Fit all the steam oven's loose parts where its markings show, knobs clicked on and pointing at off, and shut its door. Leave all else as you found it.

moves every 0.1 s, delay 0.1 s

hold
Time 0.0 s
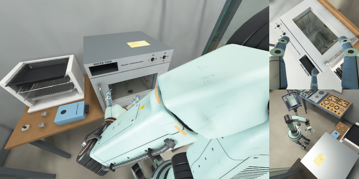C544 R485599324512536592408540496142t500418647i571541647m429541647e540515271 E468544

Rt500498499i502501499m498501499
Rt500490495i509505495m491505495
Rt500481488i518510489m482510489
Rt500477483i522513484m478513484
Rt500482485i517510486m483510486
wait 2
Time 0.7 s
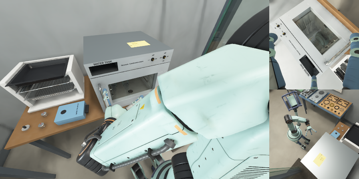C544 R485599324512536592408540496142t500393629i593553632m407553632e540515271 E468544

Ri502501498m498501498
hold
R496502499498499500500
R491506498494498499500
R484512496489496499500
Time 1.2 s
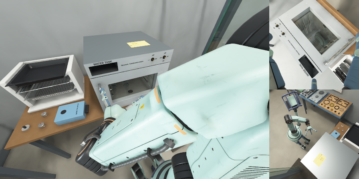C544 R484599324511538592408540494142t500391627i595555629m405555629e540515271 E468544

R479516494486495499500
R475517494484494498500
R474518494483494498500
R473519494483493499500
R473519494483493499500
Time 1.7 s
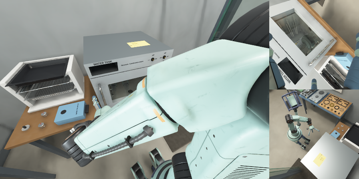C544 R471609320504562578411538474142t500391627i596555629m404555629e537515271 E468544

R474519494482493499500
R474520493482493499500
R474520493483493499500
R473521493483493499500
R474521494483493500500
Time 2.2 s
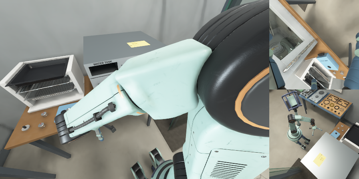C544 R456621316498584554417528452142t500391627i596555629m404555629e529517272 E468544

R474521493483493500500
R473522493483493500500
R473523493483493500500
R473524493482493500500
R473524493482492500500
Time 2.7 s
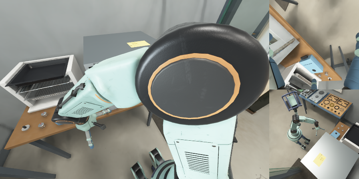C544 R440635310494598520425509434142t500391627i596555629m404555629e513524279 E468544

R474524493484492501500
R474524493484493501500
R479519494486494501500
R485514496490496501500
R492508497494498501500
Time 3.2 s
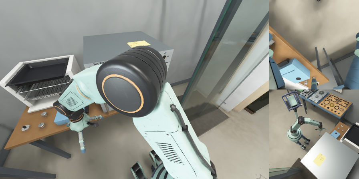C544 R428645306492600495433491426142t500391627i596555629m404555629e501532285 E468544

hold
hold
hold
hold
B500501499
B501504496
